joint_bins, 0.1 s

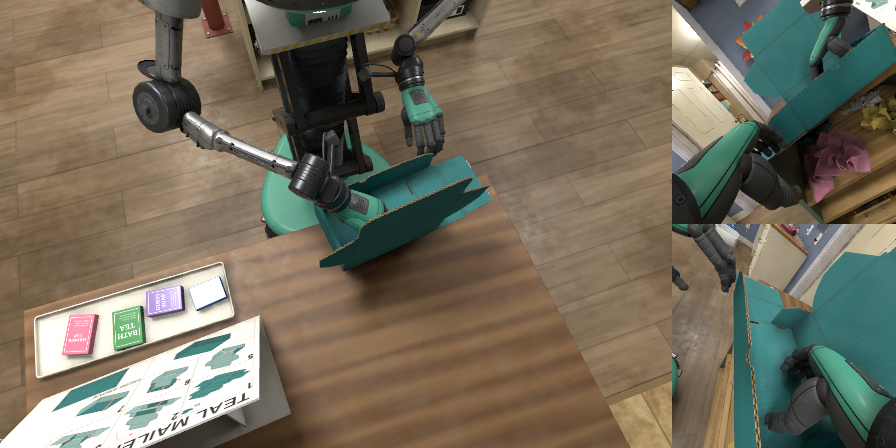R joints 23 30 -41 105 47 -63 -20, 424 -37 817, 0 1 -100, 49 87 1, 64, tips 15 6 124, 21 85 126, 4 85 125, -13 86 122, -28 88 109. L joints -20 55 -52 131 -64 -61 98, 280 149 807, 50 -2 -87, -87 2 -50, 60, tips 15 -9 124, 21 -84 125, 3 -84 125, -13 -85 121, -27 -87 109. Torso joints 305. Base. Camera 700 -198 1598, -35 12 -93, 32 95 1

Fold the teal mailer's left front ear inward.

128 128 128 128 128 128 128 130 128 131 128 128 126 128 128 127 128 128 128 128 128 128 128 136 124 133 130 152 127 112 160 128 128 128 128 128 128 128 128 128 128 128 128 128 128 128 128 128 128 128
